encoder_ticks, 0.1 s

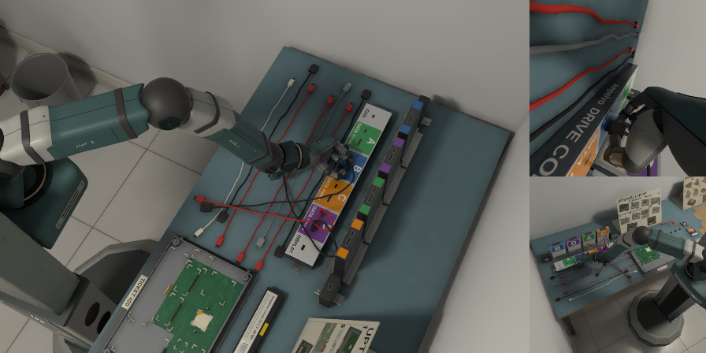R joints 54 79 77 -41 -71, 464 -595 47, -8 -85 -52, 100 -8 -3, 8, tips 16 31 106, 19 62 109, 6 45 63. Torso joints 769. Base. Camera -230 -755 1431, 39 23 -89, 38 -92 -7
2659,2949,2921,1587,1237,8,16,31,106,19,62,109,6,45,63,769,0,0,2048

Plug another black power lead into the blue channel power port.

2659,2960,2919,1573,1250,0,22,54,93,23,39,94,7,45,62,768,0,0,2048
